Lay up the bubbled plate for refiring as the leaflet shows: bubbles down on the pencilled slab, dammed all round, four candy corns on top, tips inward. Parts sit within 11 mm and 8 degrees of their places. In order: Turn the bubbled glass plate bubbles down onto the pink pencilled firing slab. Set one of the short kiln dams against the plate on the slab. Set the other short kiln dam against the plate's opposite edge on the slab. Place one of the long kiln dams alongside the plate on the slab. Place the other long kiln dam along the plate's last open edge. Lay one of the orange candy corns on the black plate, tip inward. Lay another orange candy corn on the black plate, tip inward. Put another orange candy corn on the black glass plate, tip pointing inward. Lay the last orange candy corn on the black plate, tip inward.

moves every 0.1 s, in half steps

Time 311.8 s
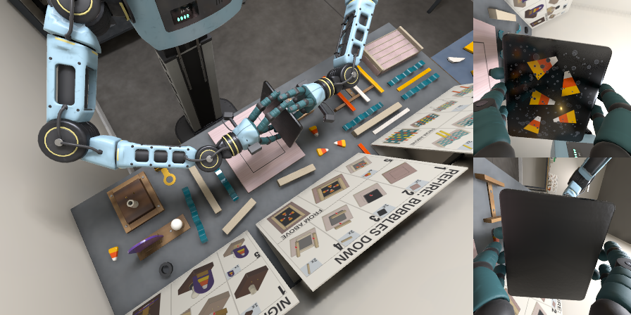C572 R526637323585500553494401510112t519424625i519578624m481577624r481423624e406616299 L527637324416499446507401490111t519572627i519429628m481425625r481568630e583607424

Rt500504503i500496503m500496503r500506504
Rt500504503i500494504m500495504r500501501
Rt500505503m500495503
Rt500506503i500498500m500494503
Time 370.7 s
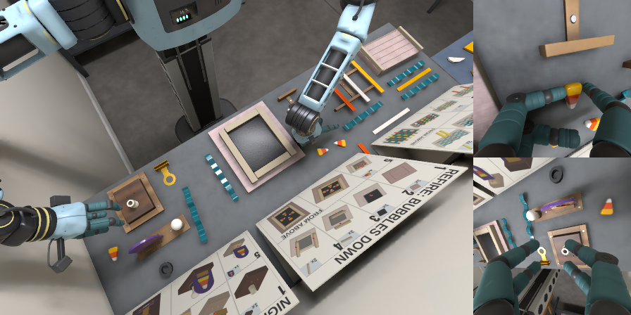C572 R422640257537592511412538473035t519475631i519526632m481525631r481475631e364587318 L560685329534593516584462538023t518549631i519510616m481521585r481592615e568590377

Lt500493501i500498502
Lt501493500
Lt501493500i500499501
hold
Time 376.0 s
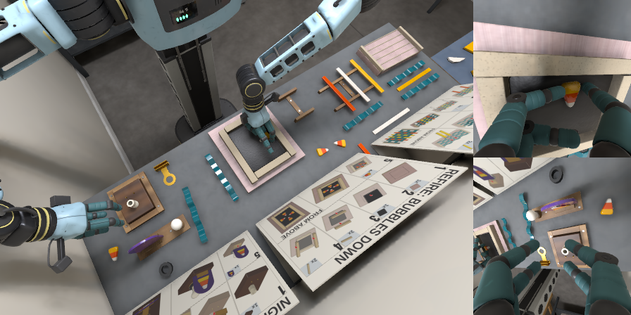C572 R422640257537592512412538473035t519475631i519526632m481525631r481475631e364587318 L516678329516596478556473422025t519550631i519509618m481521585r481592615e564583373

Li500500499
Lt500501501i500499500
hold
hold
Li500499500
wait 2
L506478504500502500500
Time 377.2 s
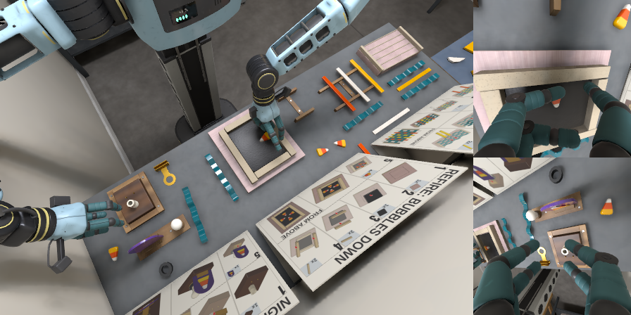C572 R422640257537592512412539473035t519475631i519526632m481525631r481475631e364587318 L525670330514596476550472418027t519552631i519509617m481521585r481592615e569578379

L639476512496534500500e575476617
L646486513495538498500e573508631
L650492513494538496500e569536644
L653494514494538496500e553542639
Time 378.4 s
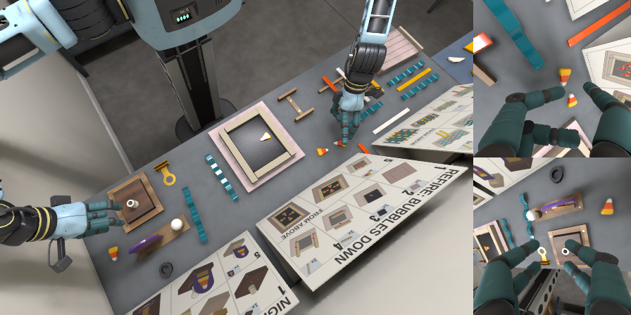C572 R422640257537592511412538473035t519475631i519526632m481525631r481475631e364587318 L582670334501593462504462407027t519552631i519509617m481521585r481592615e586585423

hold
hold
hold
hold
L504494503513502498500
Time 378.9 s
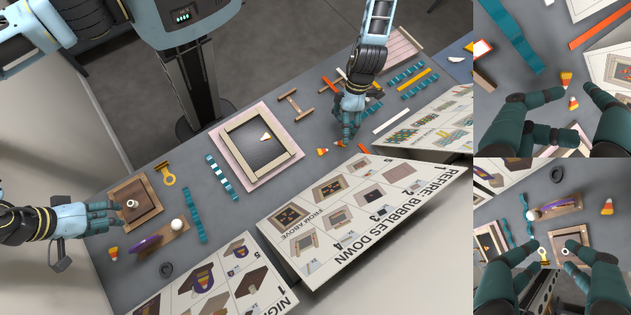C572 R422640257537592511412538473035t519475631i519526632m481525631r481475631e364587318 L583671334501593462503462407027t519552631i519509617m481521585r481592615e586585423

L510490502529502499500
L516482501544504498500
L519482502555506499500
L519490502560506499500
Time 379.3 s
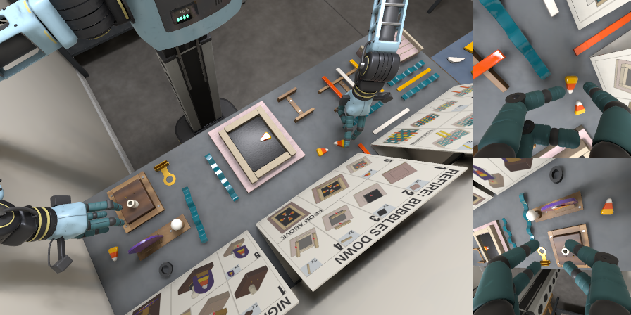C572 R422640257537592511412538473035t519475631i519526632m481525631r481475631e364587318 L586669334501599485500485401027t519552632i519509617m481521585r481592615e586583415

L516506501556506500500
L510526502541504501500
L504544503
L500544504
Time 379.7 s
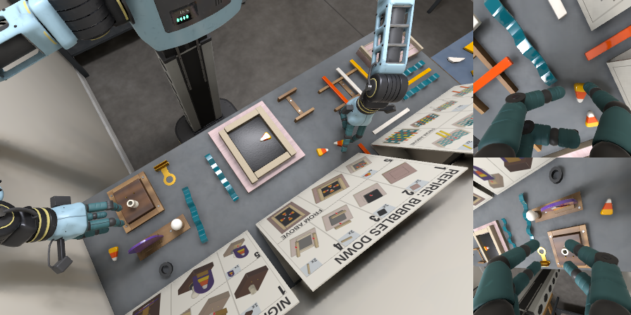C572 R422640257537592511412538473035t519475631i519526632m481525631r481475631e364587318 L588674335500600507498507400027t519552632i519509617m481521585r481592615e582585401

L500538504
L500524504
L499512503
L495504503
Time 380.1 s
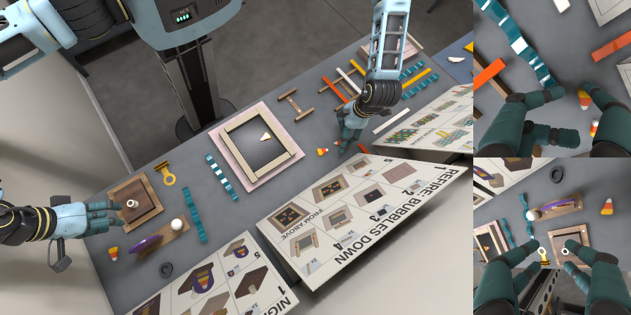C572 R422640257537592511412538473035t519475631i519526632m481525631r481475631e364587318 L587678335500600507498507400027t519552632i519509617m481521585r481592615e582587399

L489502501
L486500503
L486498503
hold
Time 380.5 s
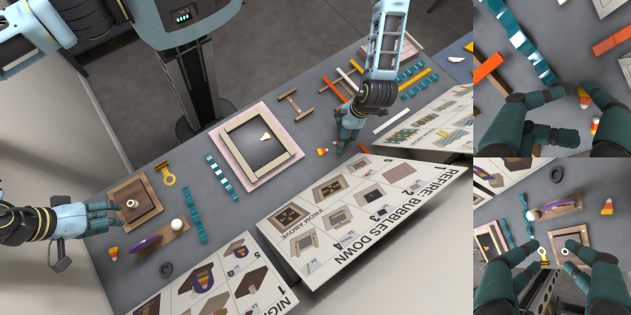C572 R422640257537592512412538473035t519475631i519526632m481525631r481475631e364587318 L585678335501600507498507400027t519552632i519509617m481521585r481592615e582587399

L495496503
L501484502
L504468503
L502452504491500500500
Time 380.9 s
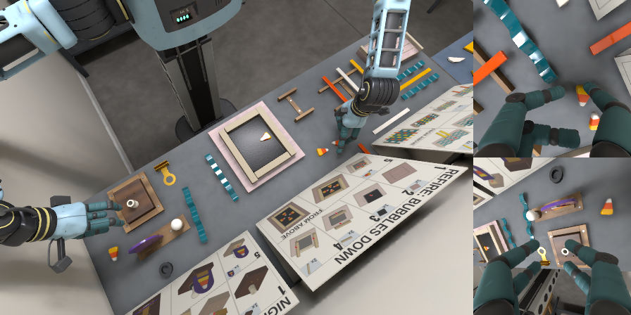C572 R422640257537592512412538473035t519475631i519526632m481525631r481475631e364587318 L585675335501600506498507400027t519552632i519509617m481521585r481592615e582586400

L499446503479500499500e514470545
L493462504462500501500e519476573
L487484505449500501500
L482502505445500503500
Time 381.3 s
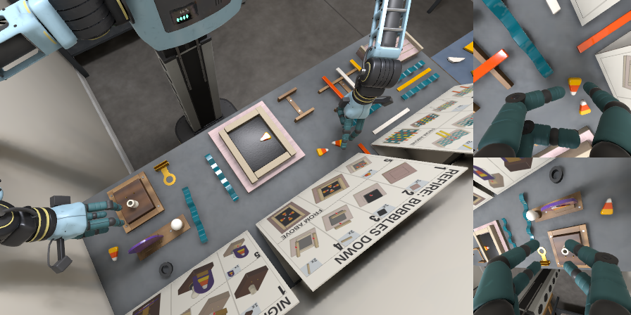C572 R422640257537592512412538473035t519475631i519526632m481525631r481475631e364587318 L584670335501599486498486401027t519552632i519509617m481521585r481592615e585582410

L482508505449500501500
L486508503458500501500
L487506502469500500500
L492502502480502501500
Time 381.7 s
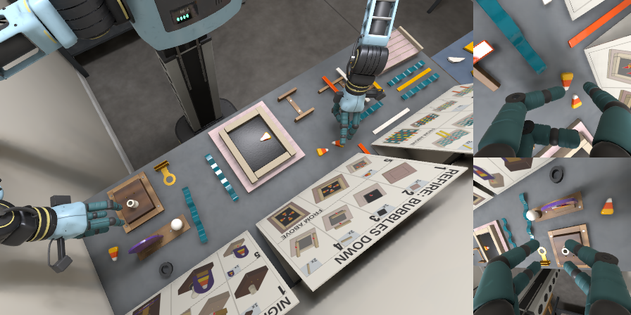C572 R422640257537592512412538473035t519475631i519526632m481525631r481475631e364587318 L582671334501594465498465406027t519552632i519509617m481521585r481592615e586584421

L495502503
hold
L499500503498500501500
hold
hold
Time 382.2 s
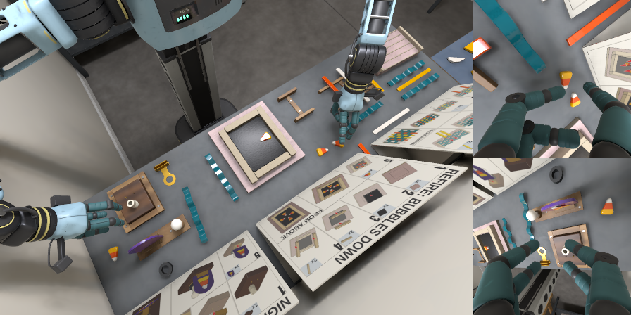C572 R422640257537592512412538473035t519475631i519526632m481525631r481475631e364587318 L582671334500593462498462407027t519552632i519509617m481521585r481592615e586585423

L499518494
L502540486501502502500
L502558477
L501566475499504503500
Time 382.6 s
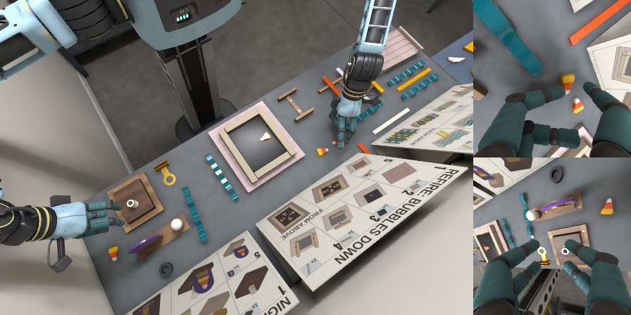C572 R422640257537592511412538473035t519475631i519526632m481525631r481475631e364587318 L582677332499593463498463407027t519552632i519509617m481521585r481592615e586587419

L500558478498502501500
L499546485
L498528492
hold
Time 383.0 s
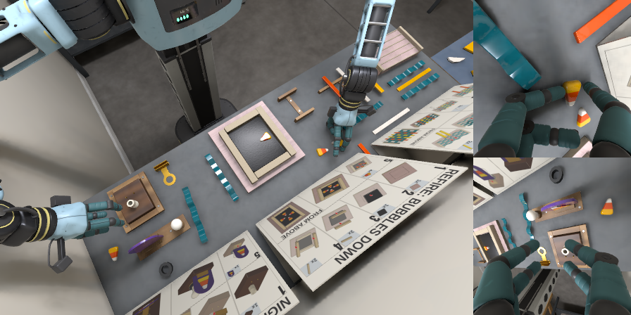C572 R422640257537592511412538473035t519475631i519526632m481525631r481475631e364587318 L582684329498593462497462407027t519552632i519509617m481521585r481592615e585591413

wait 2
Li500499501
hold
Lt499493501i500499501
hold
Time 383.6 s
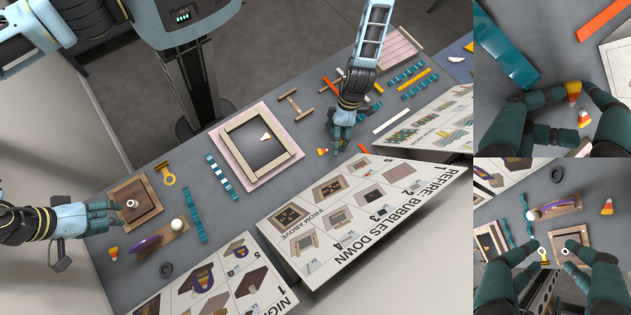C572 R422640257537592511412538473035t519475631i519526632m481525631r481475631e364587318 L582685329499592462497462408025t519551632i519510616m481521585r481592615e585591413

Lt500493501
Lt500493500
hold
hold
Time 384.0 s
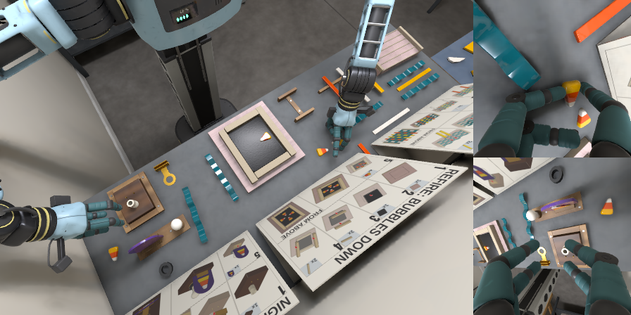C572 R422640257537592512412538473035t519475631i519526632m481525631r481475631e364587318 L582685328499592462497462408019t519545632i519509616m481521585r481592615e585591413

hold
Li500501500
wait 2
L501500502
L501496502i500501499
L501494502
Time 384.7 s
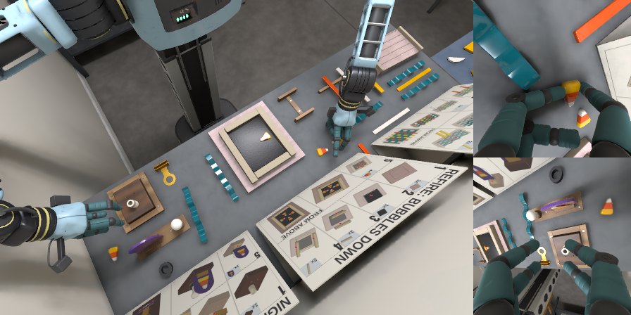C572 R422640257537592512412538473035t519475631i519526632m481525631r481475631e364587318 L582684328499592462497462408019t518544632i519509617m481521585r481592615e585591413

L502490504
L500484504i500502498
L499478503i500503498
L498464501
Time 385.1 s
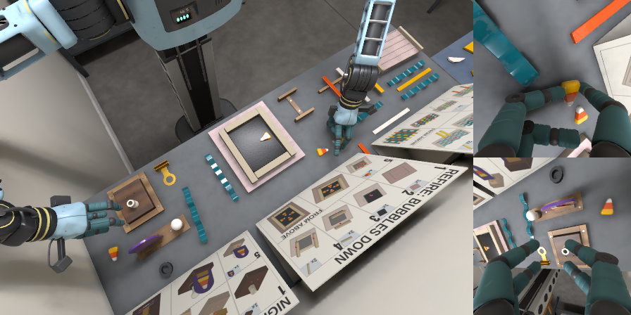C572 R422640257537592512412538473035t519475631i519526632m481525631r481475631e364587318 L582682329498592462497462408019t518544632i519509616m481521585r481592615e586590414

L491450500502504499500e503474505
L464442496504516498500
L434440489507532496500
L401452483509546495500
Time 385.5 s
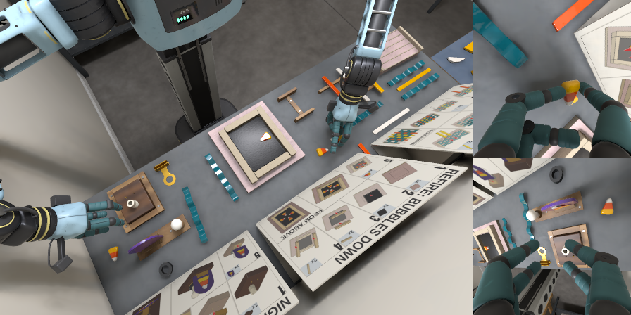C572 R422640257537592511412538473035t519475631i519526632m481525631r481475631e364587318 L575673327496593464487464408018t518544632i519509616m481521585r481592615e586586415

L381466478511556495500
L369480477511560495500
L364488475509562495500e480492421
Re502496499 L363490478507564496500e474492419
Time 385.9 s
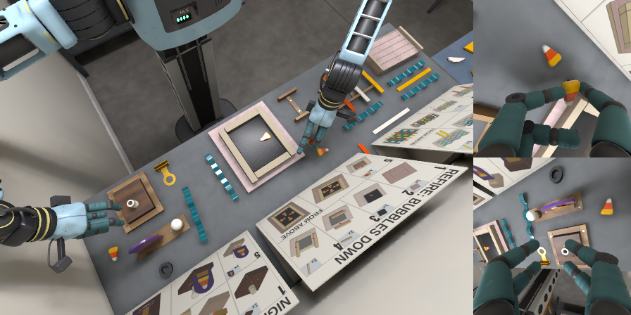C572 R422640257537592512412538473035t519475631i519526632m481525631r481475631e364587318 L555670323489595472457470415018t518544632i519509616m481521585r481592615e584584405

L363492478506564499500
L371494480506560499500
L383492481505556502500
L400494484504548503500
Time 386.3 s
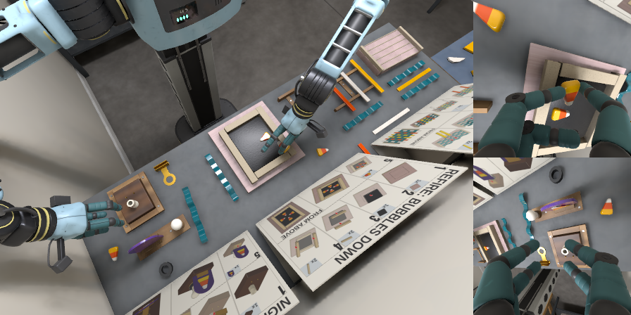C572 R422640257537592512412538473035t519475631i519526632m481525631r481475631e364587318 L534669320482596481431474433018t518544632i519509616m481521585r481592615e579583393

L415494487502540504500
L435496491499532503500
L452496493499524503500
L470498498
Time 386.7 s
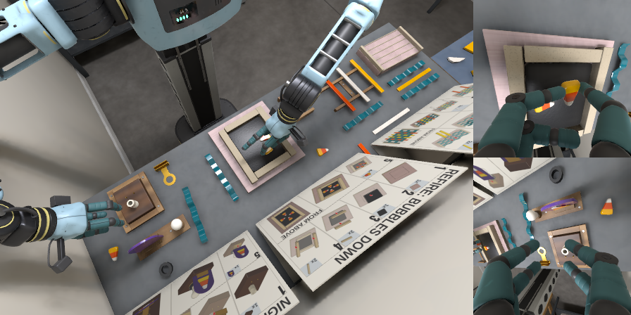C572 R422640257537592511412538473035t519475631i519526632m481525631r481475631e364587318 L524668318478596485420473446018t518544632i519509616m481521585r481592615e575585386

hold
hold
hold
hold
L500514504498498501500
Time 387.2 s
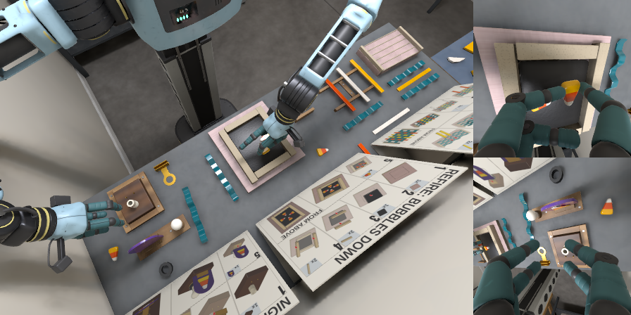C572 R422640257537592512412538473035t519475631i519526632m481525631r481475631e364587318 L522668318477596485420473447018t518544632i519509616m481521585r481592615e574585385

L501528506498494501500
L501540506
L501542506500494500500
L501538506
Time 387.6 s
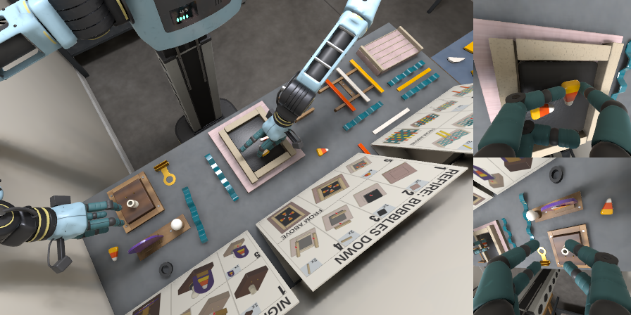C572 R422640257537592511412538473035t519475631i519526632m481525631r481475631e364587318 L522675318477596484421472445018t518544632i519509616m481521585r481592615e574588384

L500530504
hold
hold
hold
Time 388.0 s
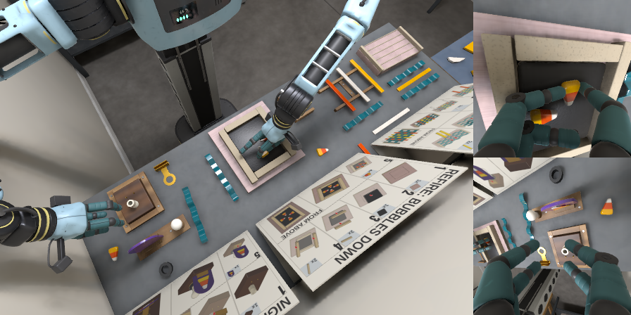C572 R422640257537592512412538473035t519475631i519526632m481525631r481475631e364587318 L522678318477596484422472444018t518544632i519509616m481521585r481592615e573590384

hold
Lt500504500i500501499
L501500502t500505500
Lt500505499
Lt500504500
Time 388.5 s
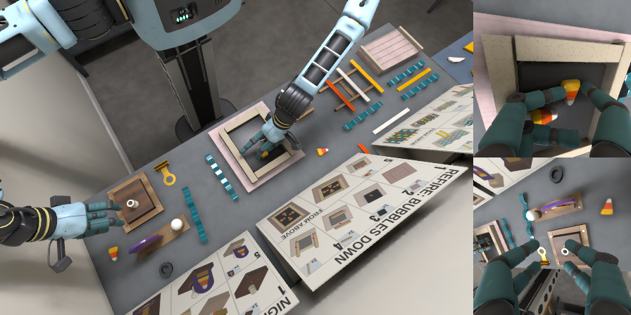C572 R422640257537592512412538473035t519475631i519526632m481525631r481475631e364587318 L522678318477596484422472444023t518549632i519510616m481521585r481592615e573590384

Lt500502500i500500501
Lt500502500
Lt500502499i500499501
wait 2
L502480504499498498500t500501500e499484498
Re501500497 L507462505499492498500e505472506
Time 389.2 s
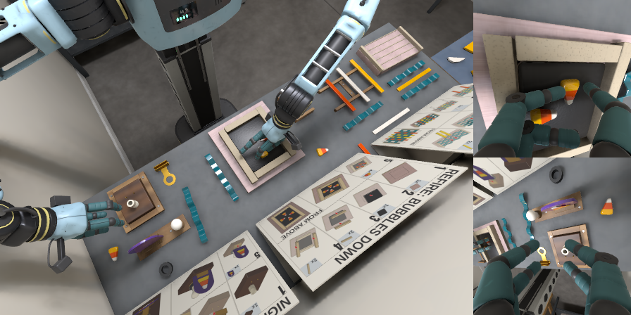C572 R422640257537592512412538473035t519475631i519526632m481525631r481475631e364587318 L522676318478596484422473444027t518552631i519509617m481521585r481592615e573589384

L527448509501474497500e514462520
L547450512501454497500e520462530
L567458513500436496500
L578474516498424496500
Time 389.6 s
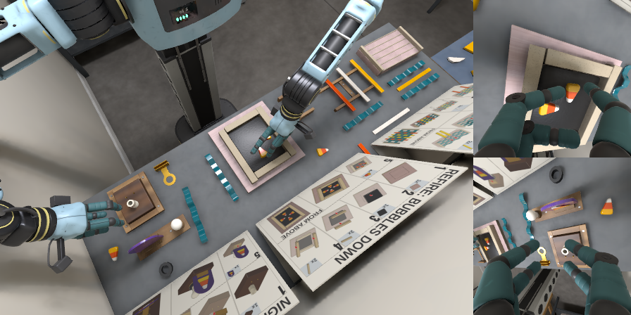C572 R422640257537592512412538473035t519475631i519526632m481525631r481475631e364587318 L530669319484597479438474426028t518553631i519509617m481521585r481592615e576583388

L582484516496418497500
L585490517495416498500
L584492515491418500500
L582494516489418501500
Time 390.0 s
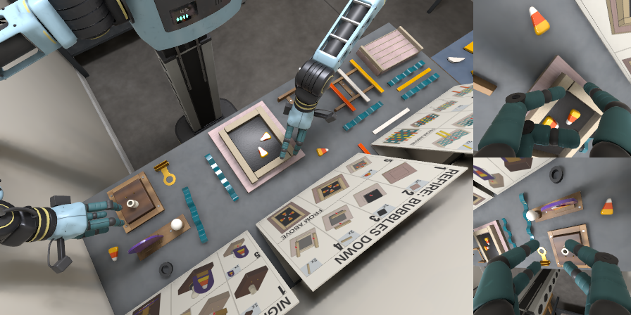C572 R422640257537592512412538473035t519475631i519526632m481525631r481475631e364587318 L544667322496596471477471407028t518553631i519509617m481521585r481592615e580581396

L578498516487424502500e516498541
L571502516487430502500
L563506513487440502500
L550510510488450504500
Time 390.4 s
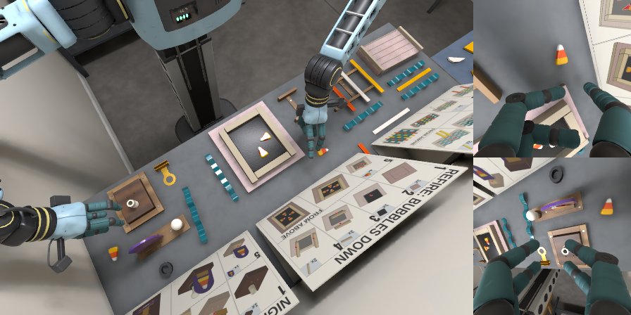C572 R422640257537592512412538473035t519475631i519526632m481525631r481475631e364586318 L555668323507594466513465407028t518553631i519509617m481521585r481592615e583581402

L536518509490464503500
L526522507492476502500
hold
L506510504
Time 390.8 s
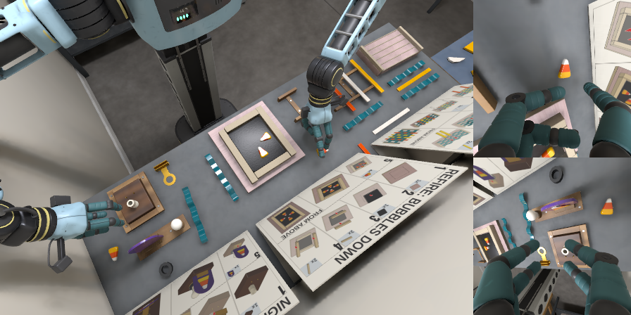C572 R422640257537592512412538473035t519475631i519526632m481525631r481475631e364586318 L559671324510592463526462411028t518553631i519509617m481521585r481592615e584584405

hold
hold
hold
L505518497
L509538491502502499500
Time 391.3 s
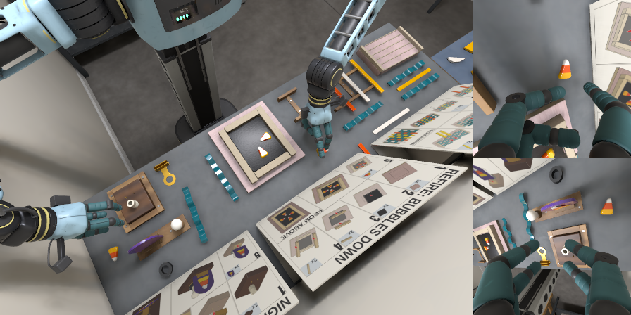C572 R422640257537592512412538473035t519475631i519526632m481525631r481475631e364586318 L559672324511592463526462411028t518553631i519509617m481521585r481592615e584584405

L510558484
L510564479e486526460
L509558482e486524464
L507544487e489522474
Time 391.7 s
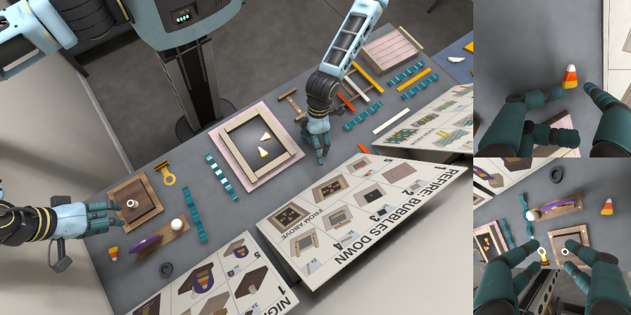C572 R422641257537592511412538473035t519475631i519526632m481525631r481475631e364588318 L561681321510593464525463411028t518553631i519509617m481521585r481592615e582589399

L504526494
hold
hold
Li500500501
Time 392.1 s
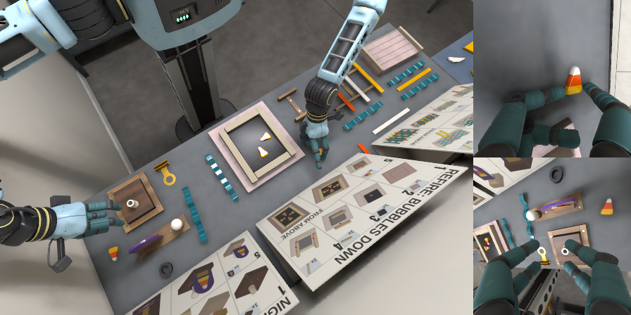C572 R422640257537592511412538473035t519475631i519526632m481525631r481475631e364587318 L561685320511593464525462411027t518553631i519509616m481521585r481592615e581591397

hold
hold
Lt500493501i500498501
L501500502i500498502
Lt500493501i500497502
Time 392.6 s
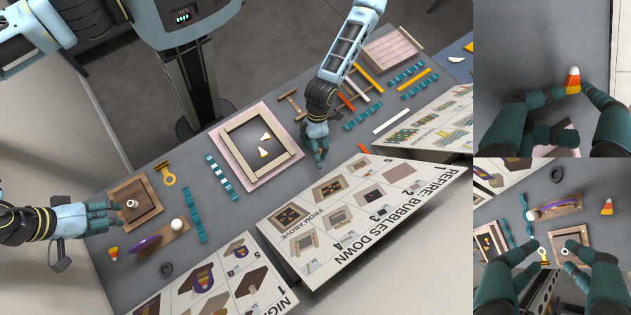C572 R422640257537592512412538473035t519475631i519526632m481525631r481475631e364587318 L561685319511593464525462411021t518547632i519509617m481521585r481592615e581591397

Lt500493500
Lt500493500
Lt500493500
Lt500493500
hold
Li500499501
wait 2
L502500504
L502498504
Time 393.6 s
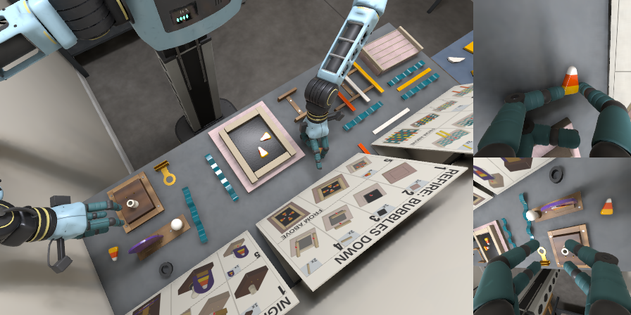C572 R422640257537592512412538473035t519475631i519526632m481525631r481475631e364587318 L561684319511593464525462411019t518543632i519508617m481521585r481592615e581591397

L502494504
L500490504
L499484503t500496500
L499478503i500503498
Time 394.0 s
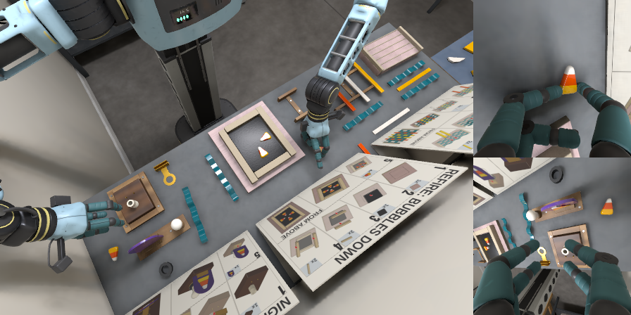C572 R422640257537592512412538473035t519475631i519526632m481525631r481475631e364587318 L562683319511593464525462411020t518542632i519505619m481521585r481592615e581590398

L496464502t500496500
L487450502501500502500
L457440499501494502500i500503498
L423440499504490503500e487472471
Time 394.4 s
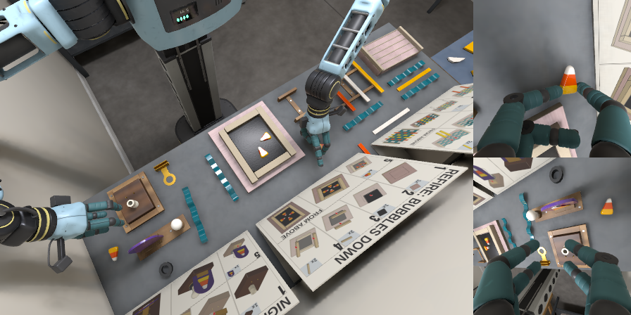C572 R422640257537592512412538473035t519475631i519526632m481525631r481475631e364587318 L558675319511593464527463411019t518542632i519506619m481521585r481592615e582587399

L388454496506486504500e477480447
Re502500499 L368470496506484504500e462490425
L356484495506482504500
L352490497506480504500
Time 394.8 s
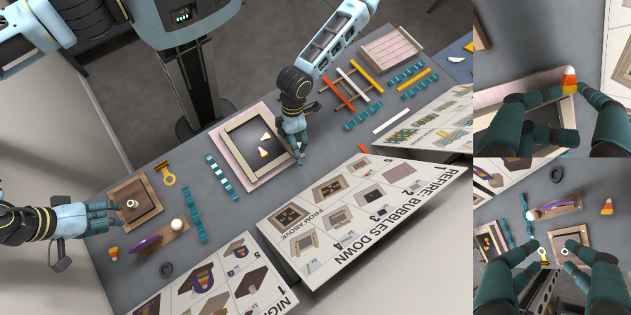C572 R422641257537592512412538473035t519475631i519526632m481525631r481475631e364587318 L537670318512594468535466413019t518542632i519506619m481521585r481592615e577585389

L352492497506480504500
L352492497506480504500
L359492496506482504500e418514414
L368494497506484504500
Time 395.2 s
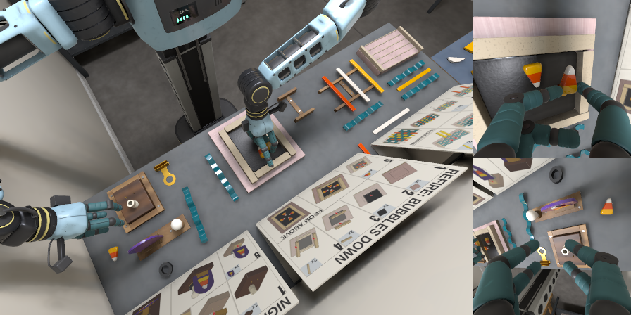C572 R422640257537592511412538473035t519475631i519526632m481525631r481475631e364587318 L514669317514595474545470416019t518542632i519506619m481521585r481592615e566587375

L385494498505486504500
L403494500504488503500
L427496501502490504500
L445496501501494502500
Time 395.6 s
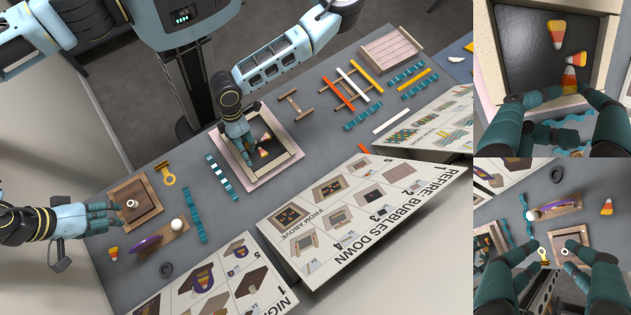C572 R422640257537592511412538473035t519475631i519526632m481525631r481475631e364588318 L499669317515596477551473419019t518542632i519506619m481521585r481592615e554589366

L467498501501496502500
hold
hold
hold
hold
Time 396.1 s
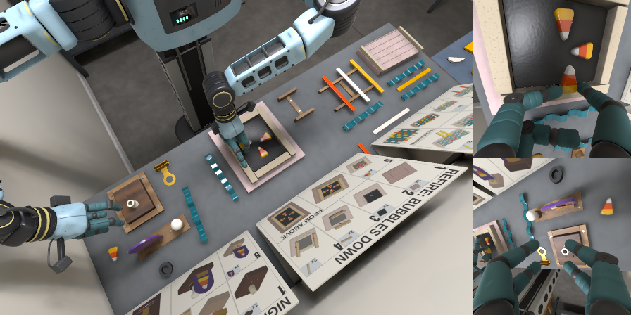C572 R422640257537592512412538473035t519475631i519526632m481525631r481475631e364588318 L496669316515596478553473419019t518542632i519506619m481521585r481592615e551590364

L502512504500502500500
L501526502500504500500
L501538502
L501542502497504499500
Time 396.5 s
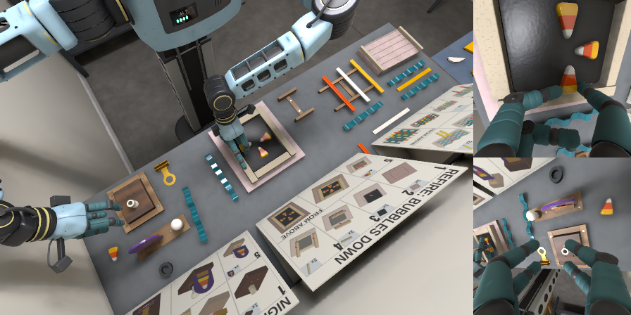C572 R422640257537592511412538473035t519475631i519526632m481525631r481475631e364588318 L496673316514596478551473418019t518542632i519506619m481521585r481592615e551592364

L501536502
L500528504
L502518504
hold
